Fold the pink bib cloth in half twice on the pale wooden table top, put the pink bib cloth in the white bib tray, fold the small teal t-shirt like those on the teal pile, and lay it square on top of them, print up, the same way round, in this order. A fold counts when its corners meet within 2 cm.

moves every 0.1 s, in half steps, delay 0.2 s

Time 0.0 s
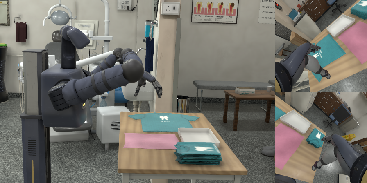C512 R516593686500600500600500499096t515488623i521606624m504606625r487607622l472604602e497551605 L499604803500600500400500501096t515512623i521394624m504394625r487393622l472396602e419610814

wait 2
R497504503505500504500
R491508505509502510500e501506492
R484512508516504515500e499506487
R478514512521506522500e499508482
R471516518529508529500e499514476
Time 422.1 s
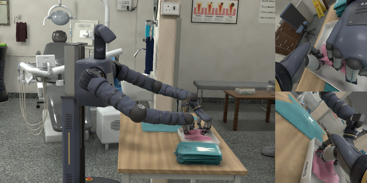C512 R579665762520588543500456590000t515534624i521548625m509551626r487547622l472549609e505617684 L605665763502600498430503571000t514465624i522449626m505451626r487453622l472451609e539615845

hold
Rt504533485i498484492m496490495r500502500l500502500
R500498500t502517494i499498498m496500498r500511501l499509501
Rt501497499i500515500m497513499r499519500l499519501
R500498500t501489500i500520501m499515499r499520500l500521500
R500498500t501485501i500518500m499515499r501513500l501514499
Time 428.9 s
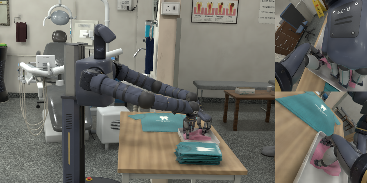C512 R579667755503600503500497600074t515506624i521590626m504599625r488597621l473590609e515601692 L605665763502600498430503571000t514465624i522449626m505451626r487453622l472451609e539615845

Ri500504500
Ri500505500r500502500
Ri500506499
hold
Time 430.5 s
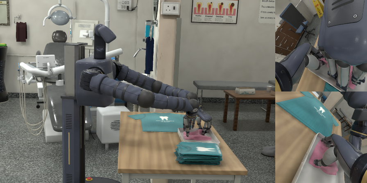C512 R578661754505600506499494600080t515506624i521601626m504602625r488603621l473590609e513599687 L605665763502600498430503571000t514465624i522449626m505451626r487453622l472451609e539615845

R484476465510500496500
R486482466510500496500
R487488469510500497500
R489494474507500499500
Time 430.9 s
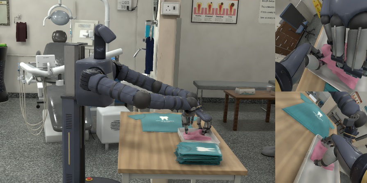C512 R575655746509599514499486599080t515506624i521601626m504602625r488603621l473590609e508598677 L605665763502600498430503571000t514465624i522449626m505451626r487453622l472451609e539615845

R492496482503500497500
R497498490
hold
hold
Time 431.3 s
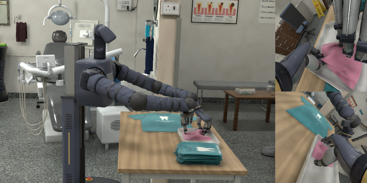C512 R574654742511598517499483598080t515506624i521601626m504602625r488603621l473590609e504599673 L605665763502600498430503571000t514465624i522449626m505451626r487453622l472451609e539615845

hold
Lt498501499i498493501m500493500r501493500
Lt496514500
Li499493501m500493500r501493500
Lt498511500i500493500m500493499r500493500
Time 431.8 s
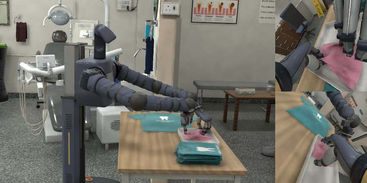C512 R574654742510598517499483599080t515506624i521601626m504602625r488603621l473590609e505599673 L605665763502600498430503571006t513466624i521445626m505447626r488448622l472451609e539615845

Li500493500m499493499r500493499
Li500493500m499493499r500493499
Li500493500m499492500r499492500
Li501493499m500491500r499492501
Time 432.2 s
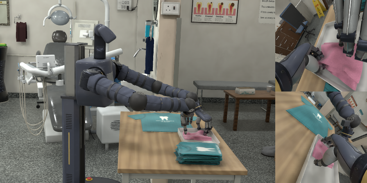C512 R574654742510598517499483599080t515506624i521601626m504602625r488603621l473590609e505599673 L605665763502600498430503571025t511477624i520436627m504438625r488440621l472451609e539615845

Li501493499
Li500496499
Lm500498500
Lt500499500
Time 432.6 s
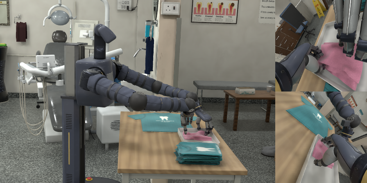C512 R574654742510598517499483599080t515506624i521601626m504602625r488603621l473590609e505599673 L605665763502600498430503571034t511478624i521428625m504429625r487433622l472451609e539615845

hold
L500496500
L500492500
L500484500
L500480500e504486506
L500476500
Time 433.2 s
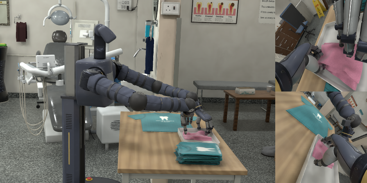C512 R574654742510598517499483599080t515506624i521601626m504602625r488603621l473590609e505599673 L605664763502600498430503571033t511477624i521429625m504429625r487433622l472451609e539614845

L500474500
L500472500
L500474500
L502476501
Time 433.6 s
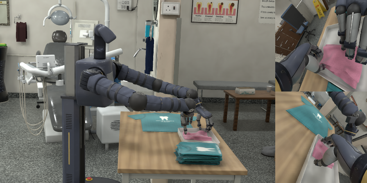C512 R574654742510598517499483599080t515506624i521601626m504602625r488603621l473590609e505599673 L605659763502600498430503571033t511477624i521429625m504429625r487433622l472451609e540611846

L502478501
L502484501
L502490501
hold
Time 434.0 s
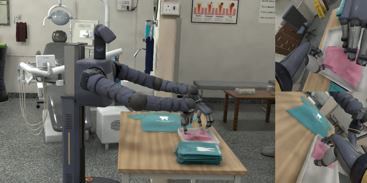C512 R574654742510598517499483599080t515506624i521601626m504602625r488603621l473590609e505599673 L606654763502600498430503571033t511477624i521429625m504429625r487433622l472451609e541609846

hold
hold
L502498505500502500500
L508498512
L513500521500504500500
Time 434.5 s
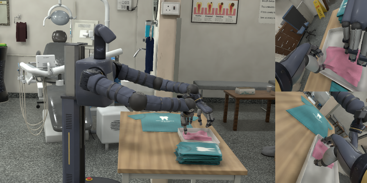C512 R574654742510598517499483599080t515506624i521601626m504602625r488603621l473590609e505599673 L606653763502600498430503572033t511477624i521429625m504429625r487433622l472451609e541609846

L515500526498506499500
L519502532498508499500
L522502535500508500500
L524504538500508500500
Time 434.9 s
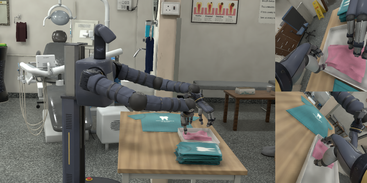C512 R574654742510598517499483599080t515506624i521601626m504602625r488603621l473590609e505599673 L609653768502600497433504574033t511477624i521429625m504429625r487433622l472451609e540609848

L524504536501508498500
L524506536501508498500
L523508533500510500500
L520510530500508500500
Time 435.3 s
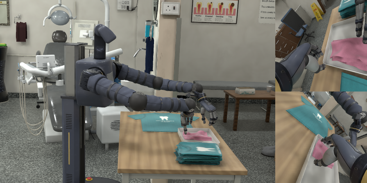C512 R574654742510598517499483599080t515506624i521601626m504602625r488603621l473590609e505599673 L614654776502600497438504578033t511477624i521429625m504429625r487433622l472451609e540609850

L518512525500506500500
L514508519500504500500
L509506515500504500500
hold
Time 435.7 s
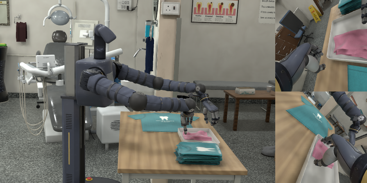C512 R574654742510598517499483599080t515506624i521601626m504602625r488603621l473590609e505599673 L619656782502600497443504582033t511477624i521429625m504429625r487433622l472451609e540609849

hold
hold
Lt498513500i500488500m500489501r501489500l499494500
L502500501m500485503r501485502l496488503
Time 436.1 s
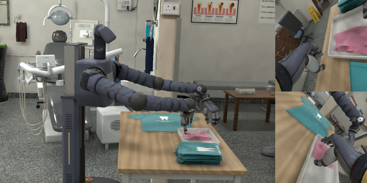C512 R574654742510598517499483599080t515506624i521601626m504602625r488603621l473590609e505599673 L620657784502600497444504583033t511477624i521429625m504429625r487433622l472451609e540609848

Lt498511500i500489500m500485502r501485502l496487503
Lm501484501r499485500l497487502
Lm501484500r498485499l498486501
Lm500484499r498485499l499486500
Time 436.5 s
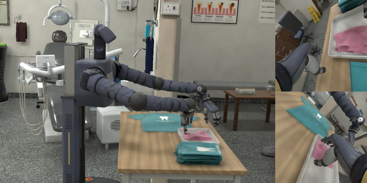C512 R574654742510598517499483599080t515506624i521601626m504602625r488603621l473590609e505599673 L620657784502600497444504583060t509489624i521416625m504411627r488415624l468438612e540609848

Lm500484498r499485498l500486499
Lm500484497r499485497l502488498
Lm500484496r499485496l502488497
Lm500484495r499485495l503488497
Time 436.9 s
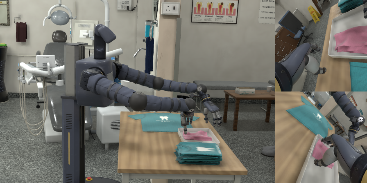C512 R574654742510598517499483599080t515506624i521601626m504602625r488603621l473590609e505599673 L620657784502600497444504583072t509490624i521416625m504390626r486396621l467420611e540609848

Lm500485494r499485494l502488496
Lm500485493r499486493l501489496
L498500499m500486492r499486492l500492497
L497500492500502500500m500488492r499487491l499492496
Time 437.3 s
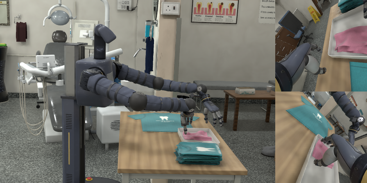C512 R574654742510598517499483599080t515506624i521601626m504602625r488603621l473590609e505599673 L620657784502600497444504583082t508490624i521416625m504370619r485377615l470405607e540609848

L495500485503506499500m500491494r499487490l499494497
L493498474503510497500m500493496r499490491l499495497
L490498466503512497500m500495497r499493494e506492481
L488500461503516497500m500496497l498495497e506494474
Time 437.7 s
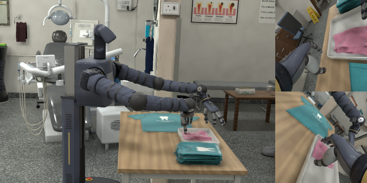C512 R574654742510598517499483599080t515506624i521601626m504602625r488603621l473590609e505599673 L619657780503600498447503585088t508489624i521416625m504357611r483360603l469398604e541609846

L488500454503518497500m500497497e505496467
L487502452504518495500e505498465
L487500453504518495500r500500499l499496497e508494464
L488502456506518496500l499496497
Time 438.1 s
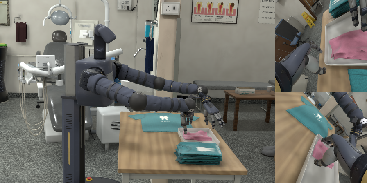C512 R574654742510598517499483599080t515506624i521601626m504602625r488603621l473590609e505599673 L617657771506600500459502591091t509490624i521416625m504352607r483357600l467393601e542608839

L488502454504520495500r500500499l499496497
L488506454502520494500l499496497
L489510457502518494500t500501500l499496497
L490514461502516494500r500500501l499496497
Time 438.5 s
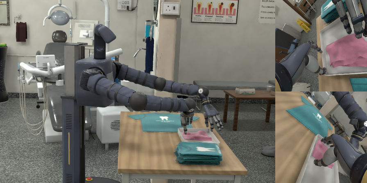C512 R574654742510598517499483599080t515506624i521601626m504602625r488603621l473590609e505599673 L614658761509600502473500596091t509490624i521416625m504352607r483357599l467391599e543607831

L492516467500514496500t500502500l499496497
L495514476500512496500t499502500l499496496
L495510485502508496500l499496496
L497504492t499502500l498496496
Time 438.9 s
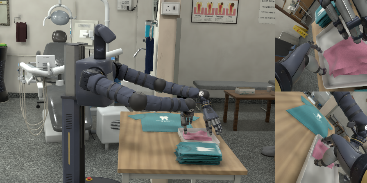C512 R574654742510598517499483599080t515506624i521601626m504602625r488603621l473590609e505599673 L612661753513599502484500599093t508492624i521416625m504352607r483357600l466387596e542608823

Lt500502500
L502500501t500503500
Lt500503500l499496496
Lt499504500
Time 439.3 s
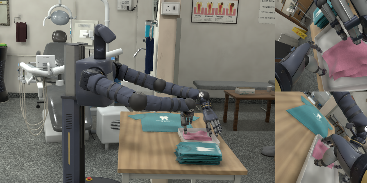C512 R574654742510598517499483599080t515506624i521601626m504602625r488603621l473590609e505599673 L612662753514599502485500599096t508494624i521416625m504352607r483357600l465385595e542608822

Lt499504500i500507500l499496496
Lt499504499i500512500l499496496
Lt499504499
Lt499504500l499496496
Ll499497496
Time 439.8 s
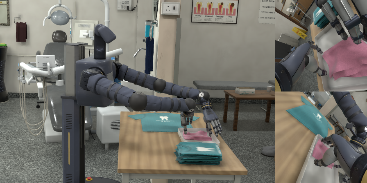C512 R574654742510598517499483599080t515506624i521601626m504602625r488603621l473590609e505599673 L612662752514599502485500599096t507500624i521424625m504352607r483357600l464382591e542608822

Ll498497496
Ll498497496
Lt500499500
hold
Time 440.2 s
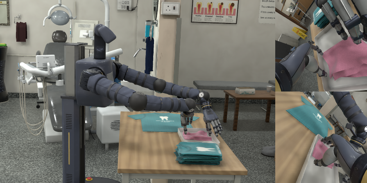C512 R574654742510598517499483599080t515506624i521601626m504602625r488603621l473590609e505599673 L612662753514599502485500599096t506503624i521427625m504352607r483357600l462378587e542608822

Ll499497496
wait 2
L498500495l500499498
L497500490498496499500
L498502484498492499500
L499504482498492499500l499498497
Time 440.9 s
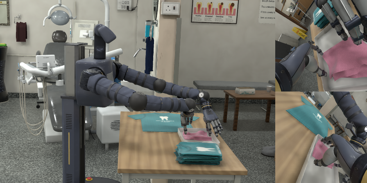C512 R574654742510598517499483599080t515506624i521601626m504602625r488603621l473590609e505599673 L612662751514599502484500599096t506503624i521427625m504352607r483357600l462377586e542608822

L497506481498490499500
L498508484497488501500
L499512491500490500500
L499514497500494500500
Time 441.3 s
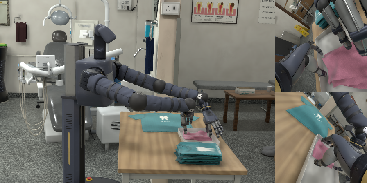C512 R574654742510598517499483599080t515506624i521601626m504602625r488603621l473590609e505599673 L612663748514599502476502597096t506502624i521427625m504352607r483357600l462377586e541609821

L500516500
L500516500
L500512500
L500510500m500500501
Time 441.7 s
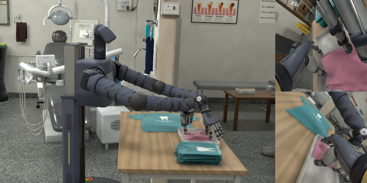C512 R574654742510598517499483599080t515506624i521601626m504602625r488603621l473590609e505599673 L612666747514599502473502596096t506502624i521427625m504352606r483357600l462377586e541611820

Lm501502504
Lm502505506
Lm503507507
Lm503501501
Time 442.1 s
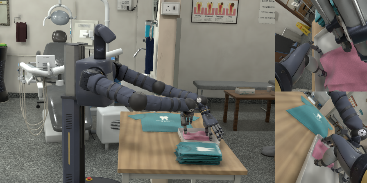C512 R574654742510598517499483599080t515506624i521601626m504602625r488603621l473590609e505599673 L612668747514599502473502596096t506503624i521428625m504352608r483357600l462377586e540611819

Lm503496495
hold
Li501500500m500495494
Lm498497495
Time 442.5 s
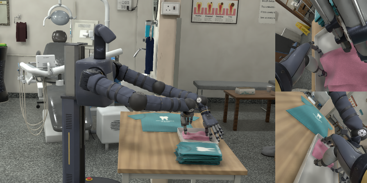C512 R574654742510598517499483599080t515506624i521601626m504602625r488603621l473590609e505599673 L612668747514599502473502596096t506502624i521428625m506351607r483357600l462377586e540611819

L499496502500500496500m498501500
L497492501499500491500m499503503
L497490501499500491500
L497490501499500491500
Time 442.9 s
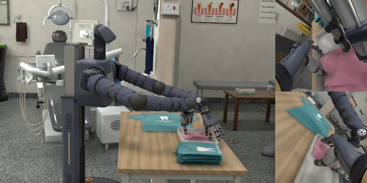C512 R574654742510598517499483599080t515506624i521601626m504602625r488603621l473590609e505599673 L612667747517599502474503596096t506503624i522428625m505350605r483357600l462377586e540612822

Li499500500
hold
hold
Li500508500m500495495
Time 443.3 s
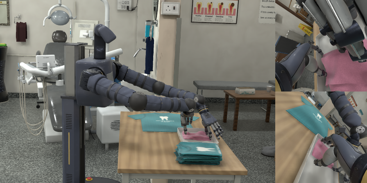C512 R574654742510598517499483599080t515506624i521601626m504602625r488603621l473590609e505599673 L612666747521598502474504596096t506502624i521428625m505352607r483357600l462377586e541613825

hold
hold
Li500502500
hold
hold
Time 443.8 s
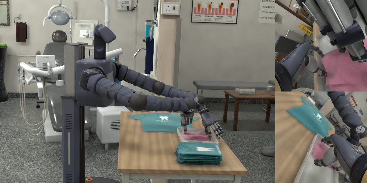C512 R574654742510598517499483599080t515506624i521601626m504602625r488603621l473590609e505599673 L612666747521598502474504596096t506502624i521435625m505347602r483357600l462377585e541613825

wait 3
L500502500
L497506501
L497508501l500499499
L499506502
L497506501
L497506501
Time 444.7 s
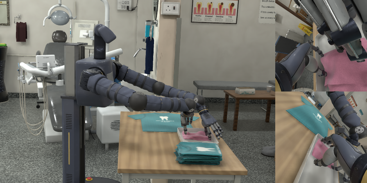C512 R574654742510598517499483599080t515506624i521601626m504602625r488603621l473590609e505599673 L611667748521598502474504596096t506502624i521435625m505347602r483357600l462376585e540613825

hold
L500504500l500501501
hold
hold
L499504502498500499500l500501501
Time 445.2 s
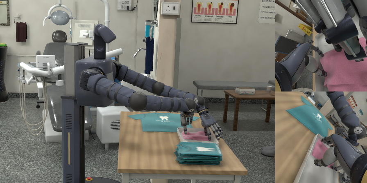C512 R574654742511598517499483599080t515506624i521601626m504602625r488603621l473590609e505599673 L611668747521598501474504596096t506503624i521436625m505347602r483357600l462377585e540614825

L499506502496500498500
hold
hold
Li500492500
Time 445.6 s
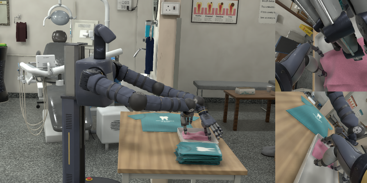C512 R574654742511598517499483599080t515506624i521601626m504602625r488603621l473590609e505599673 L611668748522598499474507596096t506503624i521436625m505347602r483357600l462377586e540614826

Li500491500
Li500490500
Li500491500
hold
hold
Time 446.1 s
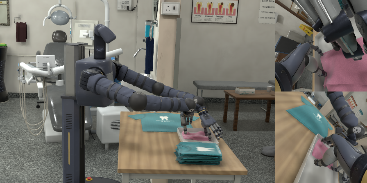C512 R574654742510598517499483599080t515506624i521601626m504602625r488603621l473590609e505599673 L611668748522598500474506596096t505502624i521428625m505347602r483357600l462377586e540614826

hold
Lt501500500
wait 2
L501494503
L500486504498500499500
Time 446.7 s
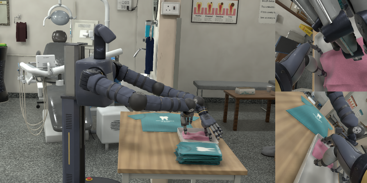C512 R574654742510598517499483599080t515506624i521601626m504602625r488603621l473590609e505599673 L611668748522598500474506596096t505503623i521422625m505347602r483357600l462377586e540614826

L500482506e504490517
L498482504498500499500e505490515
L499488502e503494508
hold
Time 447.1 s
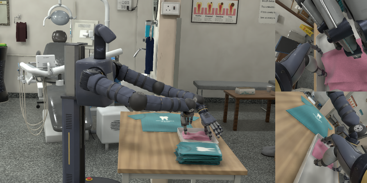C512 R574654742510598517499483599080t515506624i521601626m504602625r488603621l473590609e505599673 L611665749522597499474507596096t506503624i521422625m505347602r483357600l462378586e541613829

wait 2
Lt500501499i500504500
Lt502491502
hold
Lt504493502
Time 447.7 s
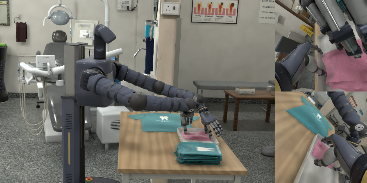C512 R574654742510598517499483599080t515506624i521601626m504602625r488603621l473590609e505599673 L611664749522598499474507596096t506503623i521424625m505347602r483357600l462378586e541613829

Lt501496501
Lt500499500
hold
Lt499501500
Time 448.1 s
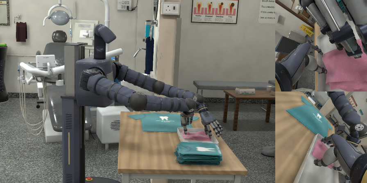C512 R574654742510598517499483599080t515506624i521601626m504602625r488603621l473590609e505599673 L611664749522598499474507596092t508494625i521426625m505347602r483357600l462378586e541613829

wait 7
L498502504
L496506509
L496508509
L499508508
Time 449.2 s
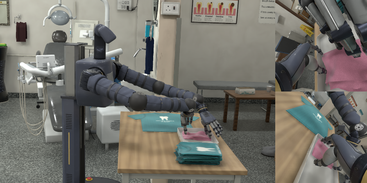C512 R574654742510598517499483599080t515506624i521601626m504602625r488603621l473590609e505599673 L611665749522597499474507596093t507495626i521426625m505347602r483357600l462378586e541613830

L498508504
L499510502
L500512500
L500510500
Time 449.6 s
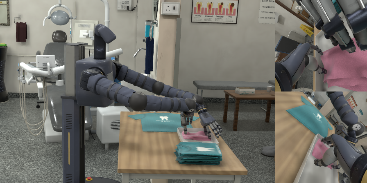C512 R574654742510598517499483599080t515506624i521601626m504602625r488603621l473590609e505599673 L610667750522597499474507596093t507495626i521426625m505347602r483357600l462378586e540614831

L500508500
hold
hold
Lt499509498
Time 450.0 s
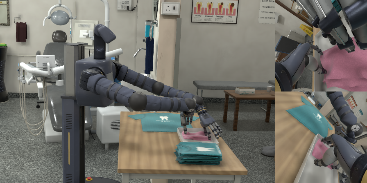C512 R574654742511598517499483599080t515506624i521601626m504602625r488603621l473590609e505599673 L610667750522597499474507596094t506496625i521426625m505347602r483357600l462378586e540614830

L499506502497500501500t499508498
Lt500508498
hold
L501504503500500500500t501503499
hold
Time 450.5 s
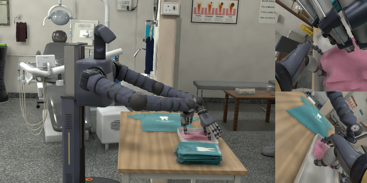C512 R574654742510598517499483599080t515506624i521601626m504602625r488603621l473590609e505599673 L610668750522598498474507596096t504503623i521426625m505347602r483357600l462378586e540615830

hold
Lt501501500
Lt502501500
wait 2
L500500500
L500494500t502501500
L500488500
L499482502
